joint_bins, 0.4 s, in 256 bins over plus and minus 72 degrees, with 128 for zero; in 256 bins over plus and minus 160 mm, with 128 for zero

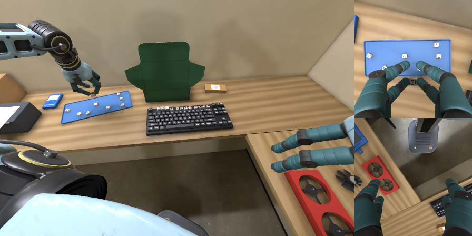R joints 118 51 -72 127 129 -108 -5, 284 -151 1255, 0 0 -100, 0 100 0, 112, tips 19 -66 131, 19 66 131, -19 66 131, -19 -66 131. L joints 23 124 -33 112 -78 62 -39, 384 541 1125, 22 23 -95, 69 -72 -1, 10, tips 19 13 131, 19 -13 131, -19 -14 132, -19 15 132. Torso joints 779. Base. Camera 122 33 1475, 58 27 -77, 42 -91 0

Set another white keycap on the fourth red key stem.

128 128 128 128 128 128 128 255 128 128 128 128 128 128 128 128 128 128 128 128 119 112 155 138 129 135 100 24 128 128 128 128 128 128 128 128 128 128 127 127 128 128 128 128
